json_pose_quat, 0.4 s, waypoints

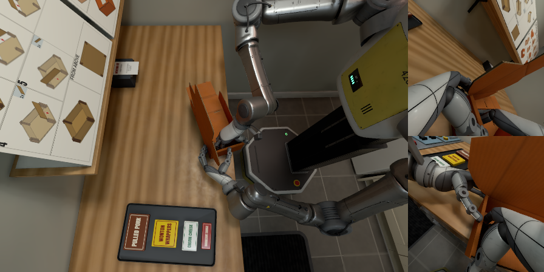R 489 80 41, -37 16 -91, 93 13 -36, 101, tips 9 -6 134, 21 113 134, 6 110 135, -12 105 132. L 573 101 85, -19 -97 -15, -96 15 24, 82, tips 11 -1 134, 25 -100 136, 7 -99 135, -12 -100 131. Base. Camera 654 307 814, -4 -34 -94, -100 5 3
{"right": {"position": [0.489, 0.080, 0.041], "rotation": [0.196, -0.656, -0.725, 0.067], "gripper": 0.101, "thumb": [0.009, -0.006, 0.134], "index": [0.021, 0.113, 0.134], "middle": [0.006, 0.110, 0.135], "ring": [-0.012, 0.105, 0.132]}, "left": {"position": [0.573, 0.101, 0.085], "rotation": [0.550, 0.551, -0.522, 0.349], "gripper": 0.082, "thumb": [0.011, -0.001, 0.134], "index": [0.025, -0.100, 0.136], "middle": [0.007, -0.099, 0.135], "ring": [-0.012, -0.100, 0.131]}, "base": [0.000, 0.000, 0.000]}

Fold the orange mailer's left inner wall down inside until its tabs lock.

{"right": {"position": [0.485, 0.081, 0.038], "rotation": [0.205, -0.650, -0.728, 0.075], "gripper": 0.098, "thumb": [0.010, -0.005, 0.134], "index": [0.025, 0.110, 0.136]}, "left": {"position": [0.573, 0.088, 0.084], "rotation": [0.524, 0.560, -0.553, 0.326], "gripper": 0.071, "thumb": [0.011, -0.005, 0.135], "index": [0.025, -0.099, 0.136]}}
